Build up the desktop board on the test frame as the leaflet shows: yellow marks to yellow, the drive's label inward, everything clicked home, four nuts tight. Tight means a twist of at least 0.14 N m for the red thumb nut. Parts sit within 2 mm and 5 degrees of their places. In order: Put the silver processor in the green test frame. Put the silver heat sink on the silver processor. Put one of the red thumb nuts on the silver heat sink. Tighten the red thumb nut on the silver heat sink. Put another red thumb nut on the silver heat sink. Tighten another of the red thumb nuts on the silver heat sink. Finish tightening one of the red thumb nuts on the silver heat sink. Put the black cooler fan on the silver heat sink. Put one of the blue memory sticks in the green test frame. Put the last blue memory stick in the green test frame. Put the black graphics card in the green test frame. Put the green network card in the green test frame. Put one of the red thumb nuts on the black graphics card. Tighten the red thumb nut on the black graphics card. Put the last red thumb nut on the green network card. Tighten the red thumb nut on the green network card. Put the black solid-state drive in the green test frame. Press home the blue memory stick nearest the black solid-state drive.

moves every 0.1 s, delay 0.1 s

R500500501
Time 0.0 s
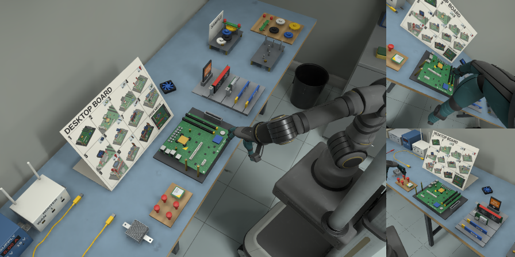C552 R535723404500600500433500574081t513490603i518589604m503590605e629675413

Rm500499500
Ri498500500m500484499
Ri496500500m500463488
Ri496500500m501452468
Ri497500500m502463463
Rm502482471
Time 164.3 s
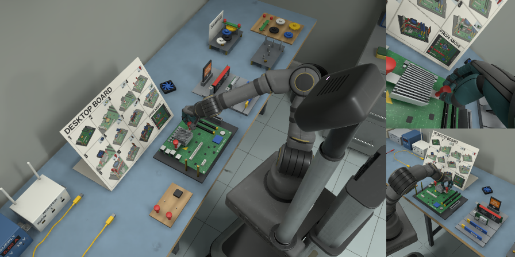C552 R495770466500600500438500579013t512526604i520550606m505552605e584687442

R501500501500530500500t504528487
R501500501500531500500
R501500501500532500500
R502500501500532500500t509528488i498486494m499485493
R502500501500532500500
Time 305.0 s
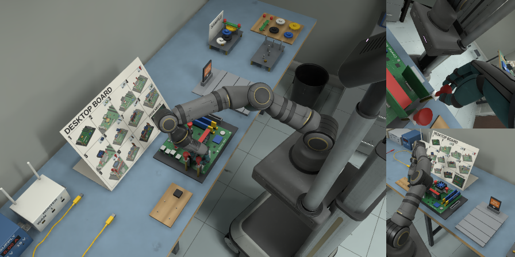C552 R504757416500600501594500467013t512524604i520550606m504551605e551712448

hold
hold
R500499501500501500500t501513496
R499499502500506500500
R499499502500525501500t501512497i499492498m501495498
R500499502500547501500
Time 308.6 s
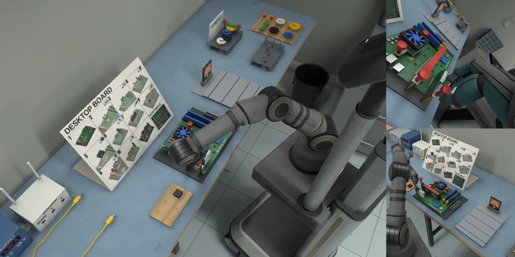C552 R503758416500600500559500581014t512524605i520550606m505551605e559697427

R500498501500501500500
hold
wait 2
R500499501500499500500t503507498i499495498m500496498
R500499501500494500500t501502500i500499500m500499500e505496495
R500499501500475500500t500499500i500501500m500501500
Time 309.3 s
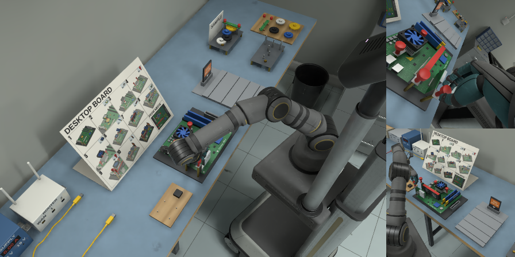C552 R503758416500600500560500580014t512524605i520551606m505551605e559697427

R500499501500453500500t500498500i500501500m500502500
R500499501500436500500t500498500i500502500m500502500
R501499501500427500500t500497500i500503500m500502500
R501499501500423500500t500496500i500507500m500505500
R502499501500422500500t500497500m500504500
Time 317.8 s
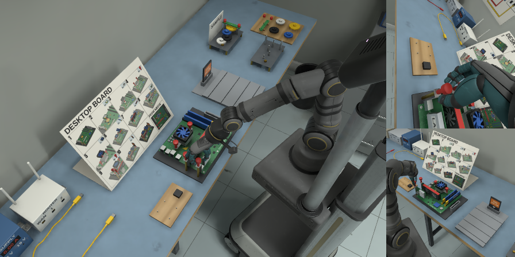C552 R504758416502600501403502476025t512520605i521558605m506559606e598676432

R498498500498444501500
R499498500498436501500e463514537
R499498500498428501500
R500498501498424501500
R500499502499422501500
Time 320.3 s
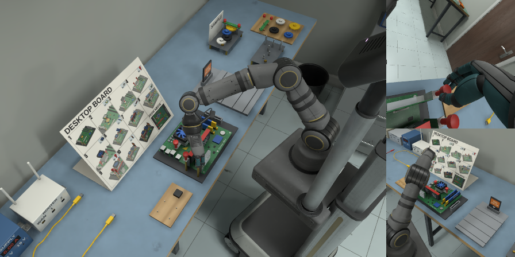C552 R503758415500600501506501400015t513525605i520552605m505553605e571690452

R500499502500579500500
R500499502500575500500
R500499502500568501500
R500500503500560501500
R501499503500554501500
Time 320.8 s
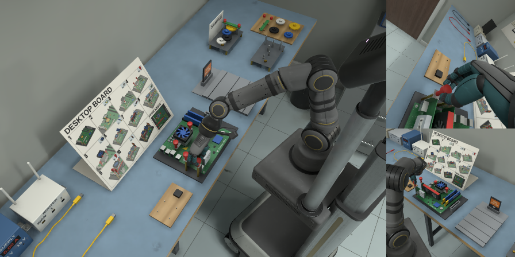C552 R503758416501600501419501441015t512525604i520552605m505553605e591677439

R500499502500548501500
R500499501500544501500
R500499501500541501500i499493498m500495498
R500499501500543501500
R500499501500548501500
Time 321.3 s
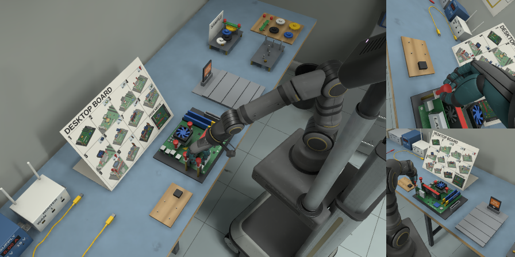C552 R504758416502600500400502499014t513526604i520553605m505553605e598676432

R499499502501554501500
R499499502501562502500
R499498502502569502500
R499498502502575502500
R499499502502578501500
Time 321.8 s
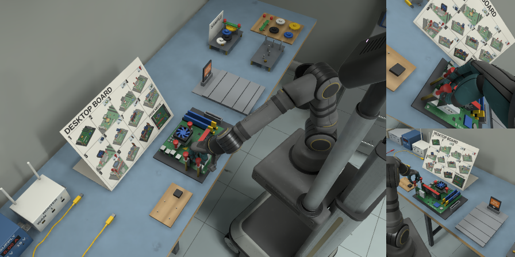C552 R503758415501600499427502568014t512526604i520553605m505553605e591677431

R500499502501579500500
R501499502501579500500
R501499502501579499500t503511497i499496499
R501499502501577499500
R501499502501560499500
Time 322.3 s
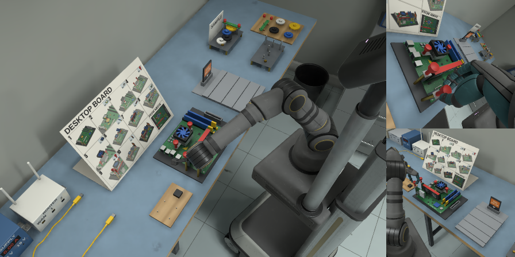C552 R503758416499600499522501597015t512525604i520552605m505553605e569688427

hold
R501499501500517499500
R501499501500506499500
hold
hold
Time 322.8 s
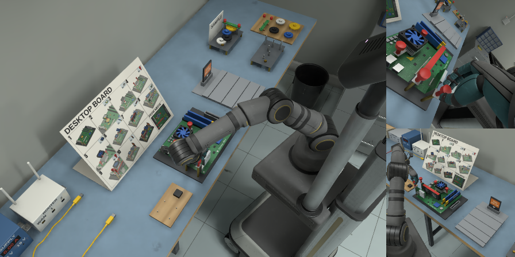C552 R503758416500600500560500580015t512525604i520552605m505553605e560697425

Rt503510498i499497499m500497499
R501499502500495500500t501504499i500499499m500499499
R501499502500475500500t500499500i500501500m500501500
R501499502499453500500t500499500i500501500
R501499501500435500500t500498500i500502500m500502500
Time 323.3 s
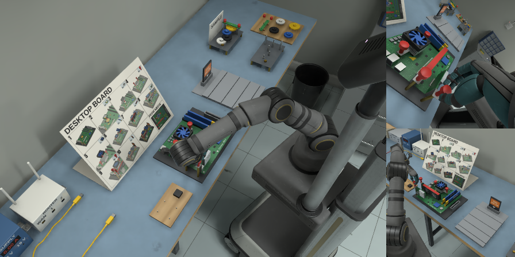C552 R503758416500600500550500586017t512523605i520553605m505553605e561696425

R501499501500426500500t500498500i500503500m500503500
R501499501500423500500t499497499i500504500m500504500
R501499500500422500500
R501499500501422500500
R502500500501422500500i500501500
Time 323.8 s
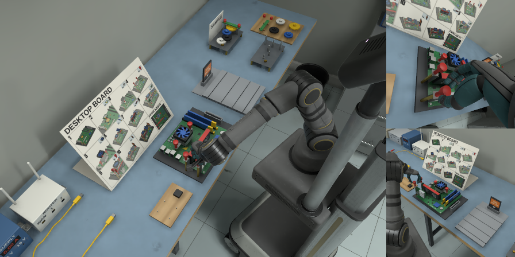C552 R503758416500600499457501590025t512520604i520557605m505557605e578682429

R502500500501428500500t501500500i500501500
R502500501500434500500
R501499501499441501500
R500498502499448502500
R499497502499455502500t500501500
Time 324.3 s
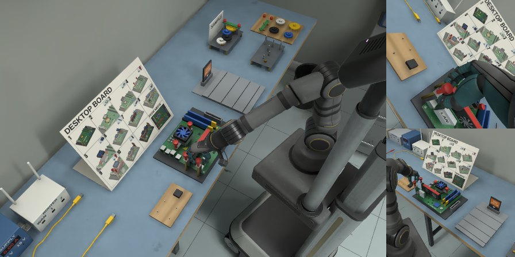C552 R504759415503600500402503521026t513520604i520558605m505558605e596676431

R498497503499459502500
R497498503499458502500
R498498502499454501500
R498498501499450502500
R498498500499444502500e473508529
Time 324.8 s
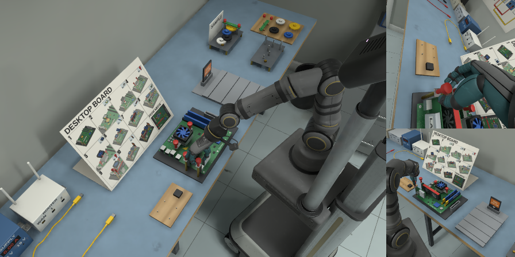C552 R504759416502600501407502464025t513520604i520558605m505558605e597676433

R498498500498436502500
R499498500498428501500
R499498501498424501500
R500499502499422500500
R501500503499422500500
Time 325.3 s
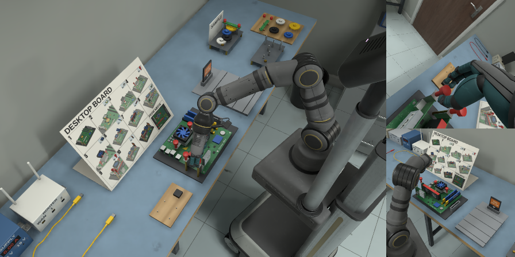C552 R503758415500600500468500405025t513521604i520558605m505558605e583681446

R501500503500422500500
R501501503500422500500
R500501503501422500500
R500501502501422499500
R500501502501432499500t500503500i500496500m500495500
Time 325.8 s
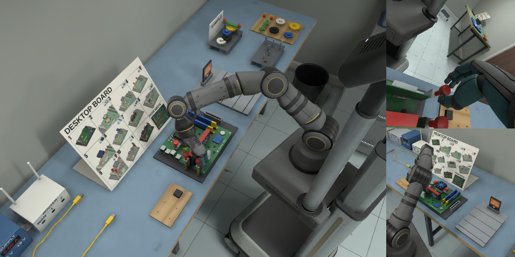C552 R503758416499600499566500425025t513521604i520558605m505558605e562698451

R501500501501455499500
Rt500503500i500496500m500495500
Rt500503501i500495500m500499500
Rt500503501i500495500m500501500
Rt500504500i500495500
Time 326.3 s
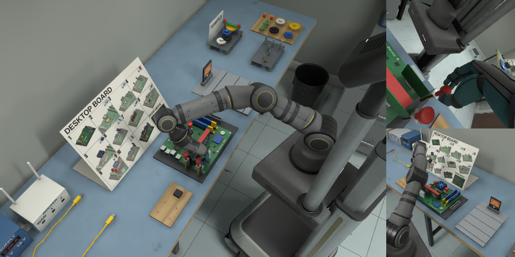C552 R503758416500600499594500465017t513524605i520553605m505554606e553707443

R500500501501511500500t500502499i500499499m500497499
R500500501501533500500t500506498i499497499m500495499
R500500501500554500500t501507498
R501499501500569500500i499496499
R501499501499576500500t501507498m500495498
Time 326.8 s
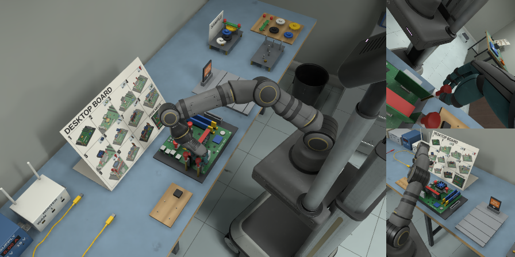C552 R503758416500600500577501436015t513525604i520552606m506554606e555704447

R500499501499578500500t501508498i499495498
R500499501499579500500t501509497m499495498e559451498
R500499501499580500500
R500500501500580500500
R500500502500579500500
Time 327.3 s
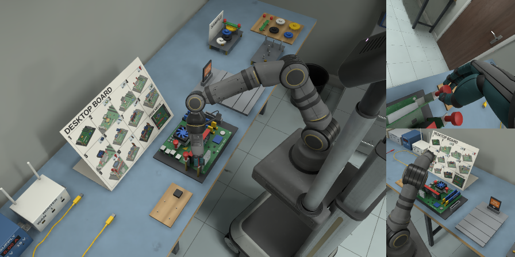C552 R503758415500600500485500401015t513524604i520551605m505552605e575687451

R500500503500575500500
R500499503500568501500
R500500503500561501500
R500499503500554501500
R500499502499548501500
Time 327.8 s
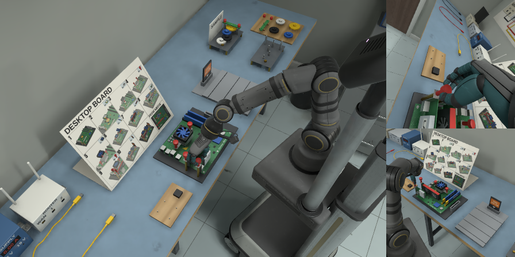C552 R503758416501600501411502454014t513526604i520552605m505553605e594676437

R500499502499543501500
R500499501500541501500
R500499501500543501500
R500499502501549501500
R499499502501554501500
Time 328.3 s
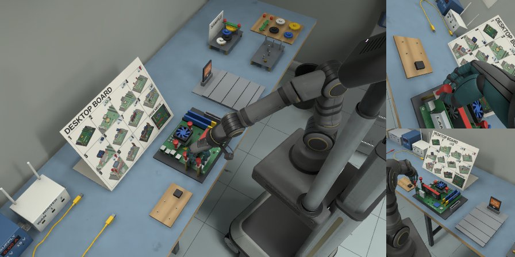C552 R504758415502600499401502510014t513526604i520553605m505553605e598675431

R499499503501562501500
R499498503502569502500
R499498503502575501500
R500499502502578501500
R500499502502579501500
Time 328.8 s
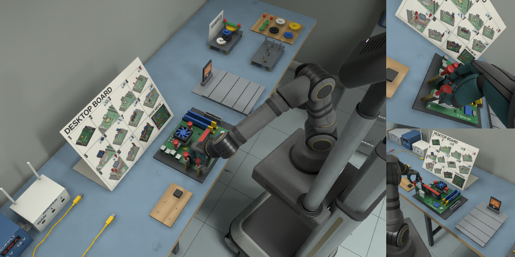C552 R503758415501600499443502582015t513525604i520552605m505553605e586678431

R501499502502579500500
R501499502501578499500
R501499502501577499500
R501499501501559499500
R501499501501537499500
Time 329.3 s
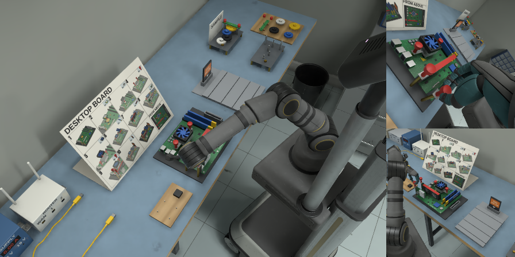C552 R503758416499600499541501591015t512525604i520551605m505552605e565691426

hold
Rt501508498i499497499m501497499
Rt500506499m501498499
Rt501507498m500497499
Rt501506498m500497499
R501499501500499500500t500503500i500499500m500499500
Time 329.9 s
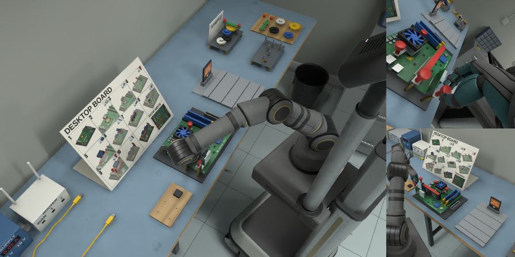C552 R503758416500600500561500580015t512524604i520552605m505553605e560697425

R501499501500497500500t500499500i500501500m500501500
R501499501499479500500
R501500501499457500500t500499500i500502500m500502500e522478507
R501500501500438500500t500498500i500503500m500503500
R501499501500428501500t500498500
R501499501500424501500t500498500
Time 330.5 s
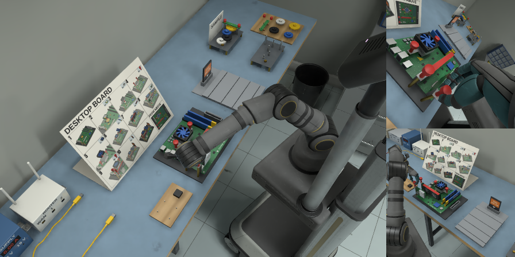C552 R503758416500600499531501595020t512522604i520554605m505555605e565692426

R501499501500422500500
R501499500501422500500t501500500i500502500m500502500
R502499500501422500500
R502499500501427500500i500502500
R502499501500433500500
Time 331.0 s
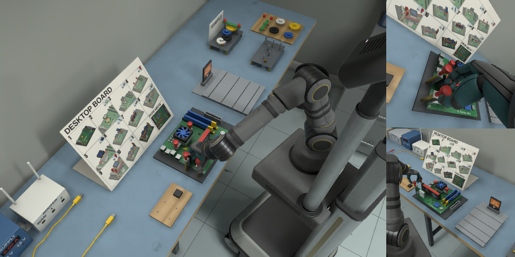C552 R503758416501600499435501576024t513521604i520557605m505558605e586679431

R501499502499440501500
R500498502499447501500
R498497503499454502500
R497497503499458502500
R497498503499459502500
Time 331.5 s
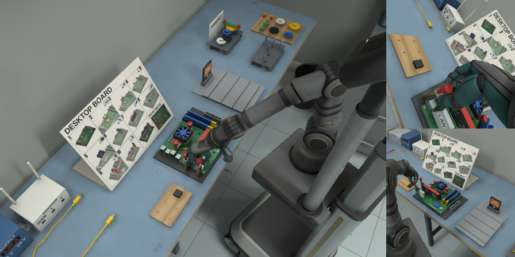C552 R504759415502600500400502505025t513521604i520558605m505558605e598676431

R498498502500455502500
R498498501499451502500
R498498500499445502500
R498497500498437501500
R499498500498430501500
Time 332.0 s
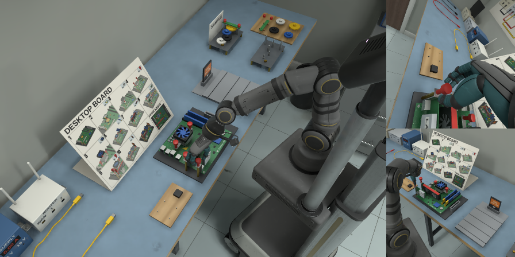C552 R504758416501600501415502448025t513521604i520558605m505558605e594677436

R500498501498425501500
R500499502499422500500
R500500503499422500500
R500501503500422500500
R501501503500422500500
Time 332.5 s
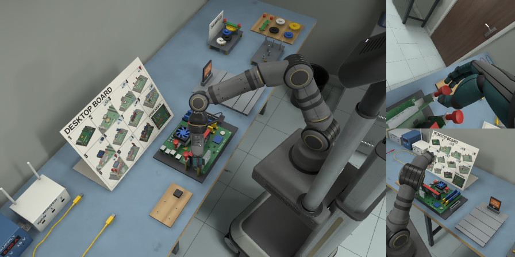C552 R503758415500600500495500400025t513521604i520558605m505558605e575687450

R501501503501422500500
R501501503501422499500
R500501502501429499500t500504500i500497500m500496500
R500501501501450499500t500505500i500496500m500495500
Ri500496500m500494500
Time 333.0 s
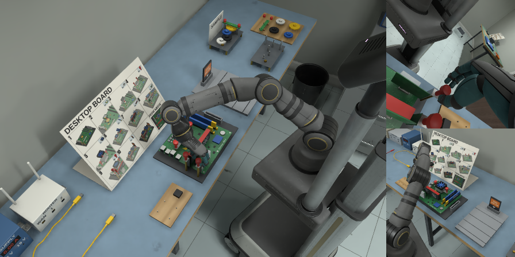C552 R503758416499600499583500444024t513521604i520557605m505558605e556704447

Rt500504500i500496500m500494500
Rt499499500i500496500m500500499
Ri500495500
R501500501501507500500t500504499i500499500m500497499
R501500501501528500500t500508498i499498499m500494499
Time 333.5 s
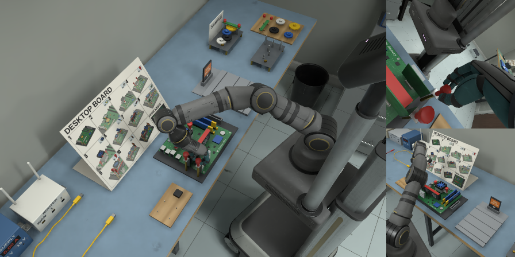C552 R503758416500600500594500466017t513524605i520553606m505554605e553708443

R500499501500551500500m500494499
R501499501500567500500t501508498i499497498
R500499501500575500500t501508498i500496499m500494498
R500499501499578500500t501509498
R500499501499579500500t501511497i499495499
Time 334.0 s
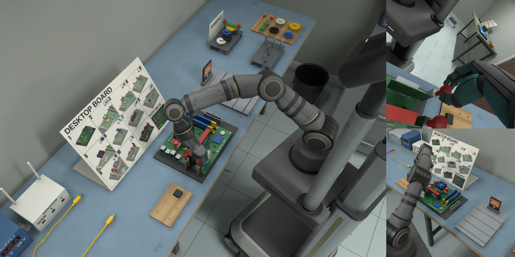C552 R503758416500600501559501419015t513525604i520553605m506553606e561699451

R501499502499580500500
R501499502499579500500
R501499502500579500500
R500500502500576500500
R500499502500569500500
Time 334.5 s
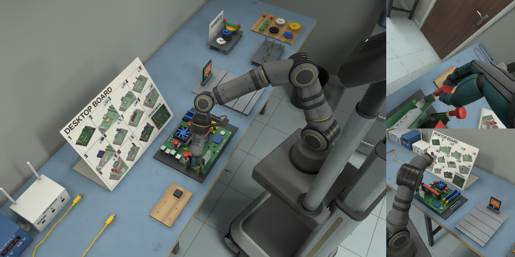C552 R503758415500600500459501409015t512525604i520552605m506552606e583682447

R501500503500562501500
R501499503500555501500t502511497i500497499m499494497
R501499502500549501500
R500499501500544501500
R500499501500541501500i499494498m500493497
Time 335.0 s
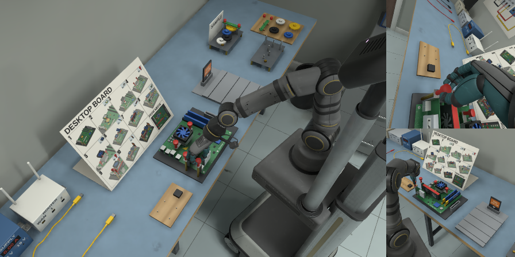C552 R503758416502600500405502470014t513526604i520554605m505553605e597676434

R500499500500542501500
R500499501501547501500
R499499501501552501500
R499499502502560501500
R499498502502567502500
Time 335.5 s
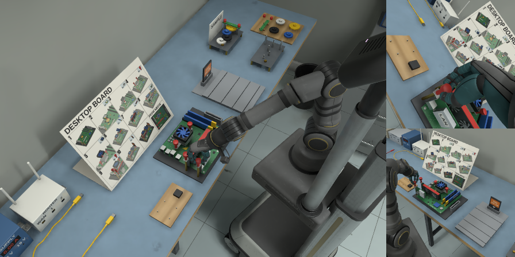C552 R504758416502600498404503528014t513527604i521554605m506553605e596676431

R499498502503573501500
R499498502503577501500
R499499502503578500500
R500499502502579500500
R500499502502578499500
